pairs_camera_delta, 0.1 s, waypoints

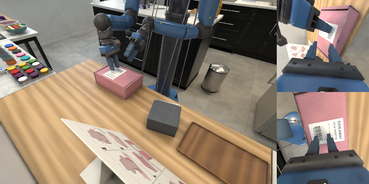R -132 -140 729, 17 83 53, -59 51 -62, 28. L -54 -192 715, -50 86 -10, 32 30 90, 40. Base. Camera 1293, 2 -74 -68

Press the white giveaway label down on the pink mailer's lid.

R: position x=+0 y=+5 z=+7 rotation rx=-0.3 ry=-0.2 rz=+0.3 | L: position x=-1 y=+1 z=-1 rotation rx=-0.1 ry=-0.1 rz=-0.1 | base forward=+1 left=+1 turn_left=+0.0
